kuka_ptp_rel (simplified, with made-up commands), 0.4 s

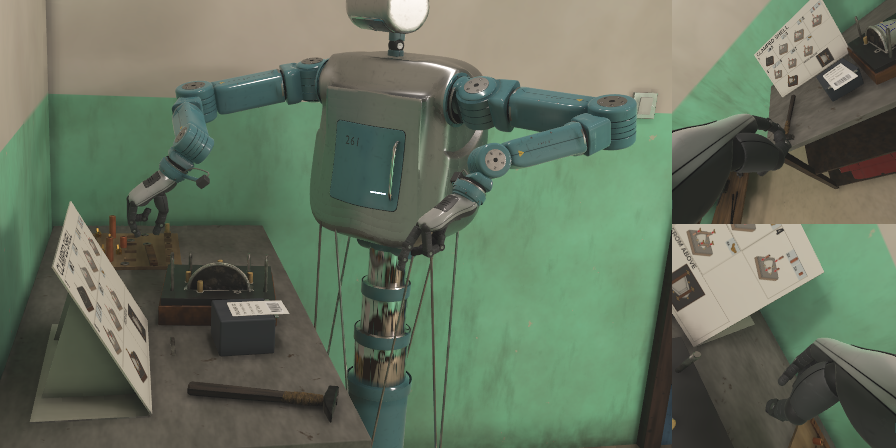R joints 79 38 -91 90 43 -87 80, 543 -277 1008, -16 -18 -97, 88 -47 -5, 14, tips 15 26 124, 15 67 125, 7 44 74. L joints 57 93 -72 128 63 -41 29, 379 359 1051, 0 0 -100, -95 30 0, 0, tips 33 -78 95, 29 -110 121, 5 -40 64. Torso joints 422. Base. Camera 1724 1169 1535, -76 -59 -26, -63 78 6

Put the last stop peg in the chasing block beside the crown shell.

R: PTP_REL {A1 -3.69, A2 14.25, A3 -1.30, A4 15.07, A5 -4.08, A6 -1.47, A7 3.46}
R: GRIP(13.9)
